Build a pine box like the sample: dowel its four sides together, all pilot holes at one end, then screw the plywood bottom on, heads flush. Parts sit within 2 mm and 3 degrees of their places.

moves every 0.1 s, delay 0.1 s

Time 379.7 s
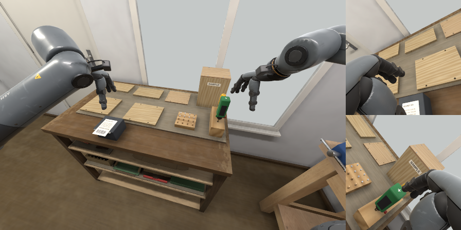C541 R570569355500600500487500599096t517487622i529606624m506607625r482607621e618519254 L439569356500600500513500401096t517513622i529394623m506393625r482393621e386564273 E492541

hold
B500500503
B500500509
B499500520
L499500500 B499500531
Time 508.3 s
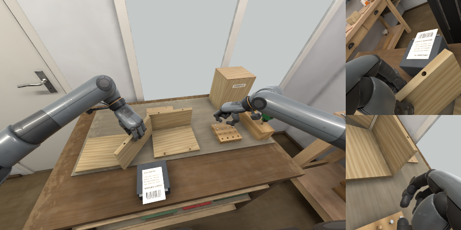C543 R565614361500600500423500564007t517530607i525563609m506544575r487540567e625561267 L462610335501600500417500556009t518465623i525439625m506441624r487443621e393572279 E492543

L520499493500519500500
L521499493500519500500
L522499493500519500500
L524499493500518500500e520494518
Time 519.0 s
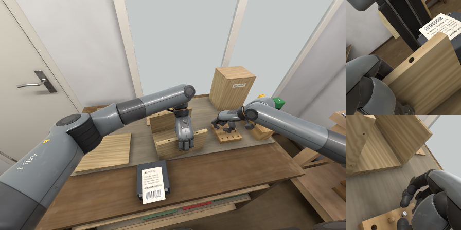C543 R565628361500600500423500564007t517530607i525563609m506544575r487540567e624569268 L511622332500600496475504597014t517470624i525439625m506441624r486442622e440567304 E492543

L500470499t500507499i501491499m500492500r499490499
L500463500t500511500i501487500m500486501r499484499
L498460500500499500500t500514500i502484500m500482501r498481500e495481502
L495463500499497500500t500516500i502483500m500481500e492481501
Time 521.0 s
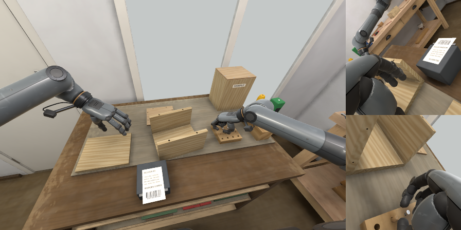C543 R565630361500600500423500564007t517530607i525563609m506544575r487540567e624570268 L441599335519598502404519519085t517504623i528403625m506402625r483403622e379555260 E492543

L448503502499477498500
L449506502499477497500
L451512501499477497500e496487476
L454519501499478497500e498489479
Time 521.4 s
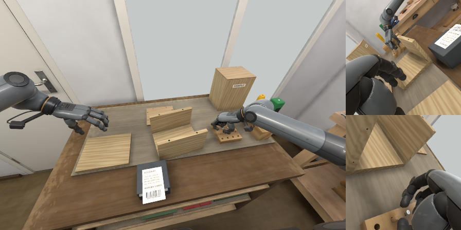C543 R565630361500600500423500564007t517530607i525563609m506544575r487540567e624570268 L418600336522597507404523485085t517504623i528403625m506402625r483403622e375549245 E492543

L459527501499479497500e499494484
L465531501499480497500
L479521501499487499500
L493507500
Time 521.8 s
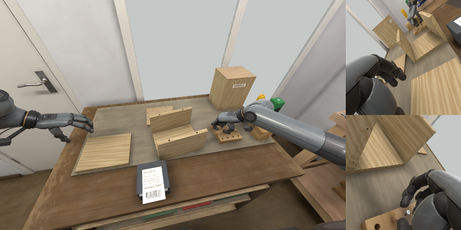C543 R565630361500600500423500564007t517530607i525563609m506544575r487540567e624570268 L401610337523596513415527455085t517504623i528403625m506402625r483403622e374546238 E492543

hold
hold
hold
hold
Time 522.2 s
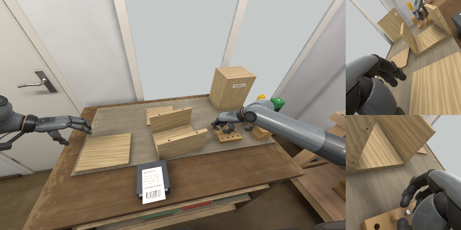C543 R565630361500600500423500564007t517530607i525563609m506544575r487540567e624570268 L399612337522597513416526452085t517504623i528403625m506402625r483403622e374546238 E492543

R499499500
hold
hold
R500500499
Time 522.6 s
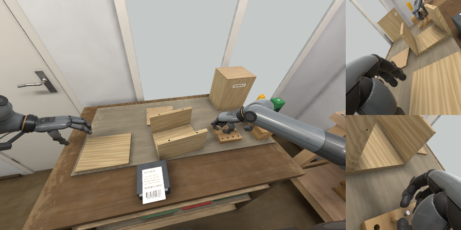C543 R565629361500600500423500564007t517530607i525563609m506544575r487540567e624569268 L399612337522597513416526452085t517504623i528403625m506402625r483403622e374546238 E492543

hold
hold
R500506499
R500513499
R500514498e499502501
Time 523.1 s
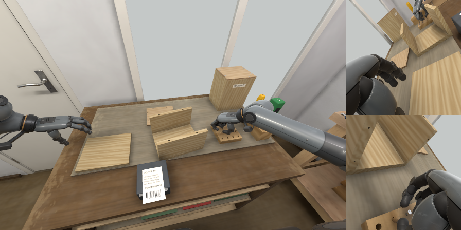C543 R565631361500600500423500564007t517530607i525563609m506544575r487540567e624570268 L399612337522597513416526452085t517504623i528403625m506402625r483403622e374546238 E492543

R500511498e500501499
hold
hold
R500500500
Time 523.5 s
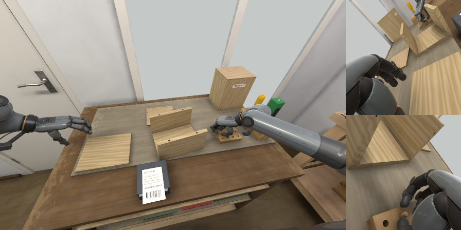C543 R565635360500600500423500564007t517530607i525563609m506544575r487540567e624571267 L399613337522597513416526452085t517504623i528403625m506402625r483403622e374546238 E492543

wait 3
Rt500506500i500496500
hold
Ri500495500
Ri500495500
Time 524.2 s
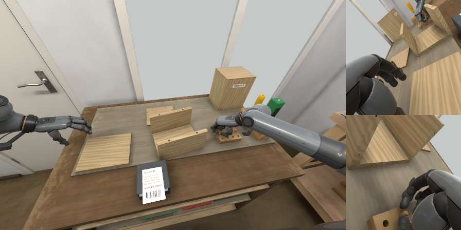C543 R565635360500600500423500564001t518535607i525560609m506544575r487540567e624571267 L399612337522597513416526452085t517504623i528403625m506402625r483403622e374546238 E492543

Ri500495500
Rt500501500i500495500
Rt500500499i500499499
Rt501504497i500496497m500500498r500500498
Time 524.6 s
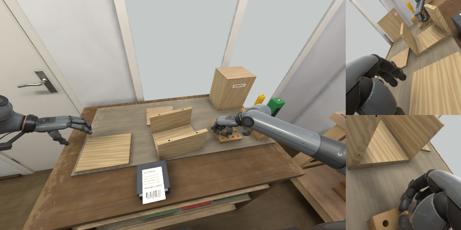C543 R565635360500600500423500564000t517535608i525555609m506544575r487540567e624571267 L399612337522597513416526452085t517504623i528403625m506402625r483403622e374546238 E492543

Rt501509496i499493495m500500497r500500497
Rt501510496i499492495
Rt501510496i499490495m500500497r500500497 L500500500
Rt502508497i499491496m500500497r500500497
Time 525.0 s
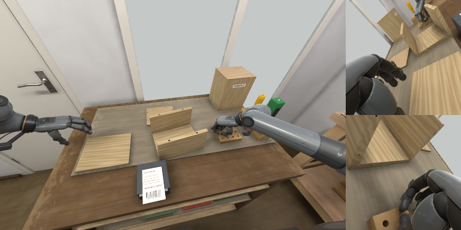C543 R565635360500600500423500564000t517537607i525555608m506544572r487540564e624571267 L399612337522597513416526452085t517504623i528403625m506402625r483403622e374546238 E492543

R501497500t502505498i499494497m500500497
R501491500m500500497r500500497
R500482500m500500497
R500474500t502506497m500500497r500500497
